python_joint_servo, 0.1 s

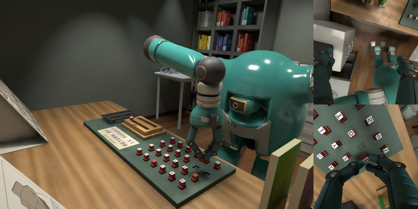R joints 130 42 -90 89 -71 81 114, 502 -1 79, -6 1 -100, -74 67 5, 3, tips 0 -11 145, 12 13 147, -12 7 145. L joints 150 97 -72 118 -46 115 -25, 329 278 321, 0 -1 -100, -1 -100 1, 126, tips 0 75 145, 12 -74 147, -12 -74 147. Torso joints 365. Base. Camera 1002 219 376, -75 -60 -29, -63 77 4
right.servo_j([2.265, 0.726, -1.572, 1.551, -1.235, 1.420, 1.998])
right.gripper.move(0.003)
right.move_thumb(0.000, -0.011, 0.145)
right.move_index(0.012, 0.013, 0.147)
right.move_middle(-0.012, 0.007, 0.145)
left.servo_j([2.619, 1.684, -1.257, 2.058, -0.807, 2.007, -0.444])
left.gripper.move(0.126)
left.move_thumb(0.000, 0.075, 0.145)
left.move_index(0.012, -0.074, 0.147)
left.move_middle(-0.012, -0.074, 0.147)
torso.move(0.365)
base.move(0.000, 0.000, 0.000)

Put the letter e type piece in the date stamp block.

right.servo_j([2.266, 0.870, -1.564, 1.683, -1.229, 1.434, 1.989])
right.gripper.move(0.000)
right.move_thumb(0.000, -0.006, 0.143)
right.move_index(0.012, 0.005, 0.145)
right.move_middle(-0.012, 0.006, 0.145)
